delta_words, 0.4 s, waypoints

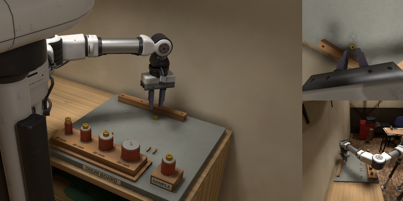R 56 572 1074, 0 100 0, -93 0 -37, 27. Base. Camera 1455, 3 46 89, 100 -7 0

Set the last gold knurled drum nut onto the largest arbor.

R right 1 down 45 away 1 B500500500
